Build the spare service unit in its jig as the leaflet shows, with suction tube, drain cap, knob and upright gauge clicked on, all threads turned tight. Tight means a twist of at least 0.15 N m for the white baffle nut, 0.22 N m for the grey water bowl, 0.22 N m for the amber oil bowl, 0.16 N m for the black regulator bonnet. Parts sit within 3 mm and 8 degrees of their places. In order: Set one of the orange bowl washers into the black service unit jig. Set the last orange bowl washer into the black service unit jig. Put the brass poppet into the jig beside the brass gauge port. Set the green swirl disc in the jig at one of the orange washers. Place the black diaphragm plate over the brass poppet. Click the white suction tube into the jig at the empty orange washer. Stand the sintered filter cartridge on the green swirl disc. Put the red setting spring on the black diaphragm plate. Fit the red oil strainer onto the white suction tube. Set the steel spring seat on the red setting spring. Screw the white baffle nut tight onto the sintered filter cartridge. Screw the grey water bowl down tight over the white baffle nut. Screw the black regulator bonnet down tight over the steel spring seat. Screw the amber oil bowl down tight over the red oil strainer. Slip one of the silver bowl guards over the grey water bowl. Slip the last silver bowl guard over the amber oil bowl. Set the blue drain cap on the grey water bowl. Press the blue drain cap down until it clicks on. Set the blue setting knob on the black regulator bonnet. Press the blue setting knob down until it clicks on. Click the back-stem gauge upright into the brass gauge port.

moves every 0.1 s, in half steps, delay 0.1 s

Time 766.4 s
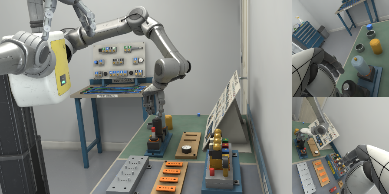C514 R447501466500600500593500536104t509490633i525612635m507613635r489613631e388517418 L504593570499600500580501440048t513481633i525417636m507417636r489457571e494498616

L498500506498392499500
L499500504500390500500e504510585
L497500503498390499500
L497500503498390499500
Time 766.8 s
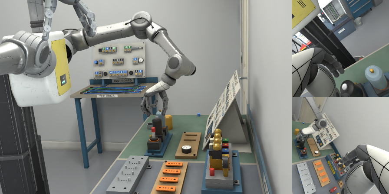C514 R447501466500600500593500536104t509490633i525612635m507613635r489613631e388517418 L504593570500600500600500506048t513481633i525417636m507417636r489457571e495500634

L497500503498390499500
L499498504497390501500e480486597
L496500505496390499500
L497498503496390499500
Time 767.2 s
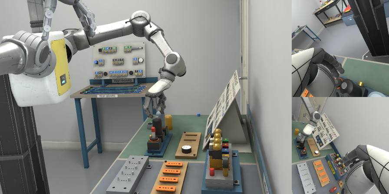C514 R447501466500600500593500536104t509490633i525612635m507613635r489613631e388517418 L504594570500600500565500576048t513481633i525417636m507417636r489457571e491497653

L497498503498390499500
L497498503498392499500
L497496503499398497500
L500482517499430497500
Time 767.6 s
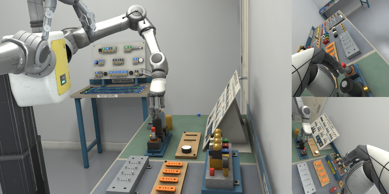C514 R447501466500600500593500536104t509490633i525612635m507613635r489613631e388517418 L504594570500600500492500600048t513481633i525417636m507417636r489457571e486486659

L506470534499464497500
L515474561499474497500
L523488584500468500500
L525500595500462500500
